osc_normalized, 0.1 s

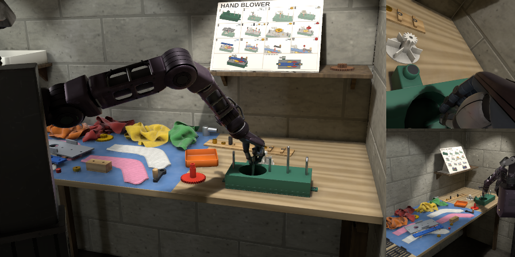R 122 -731 83, 0 0 -100, -2 -100 0, 0, tips 12 34 105, 20 45 105, 5 47 105, -8 34 51, -18 34 46. Base. Camera -992 -181 579, 91 -28 -29, -31 -95 -4

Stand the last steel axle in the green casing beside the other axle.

[0.000, 0.000, 0.000, 0.000, 0.000, 0.000, 0.96, 0.000, -0.014, 0.002, 0.001, 0.013, 0.001, 0.000, 0.013, 0.000, 0.000, 0.000, 0.000, 0.000, 0.000, 0.000, 0.000, 0.000, 0.000]
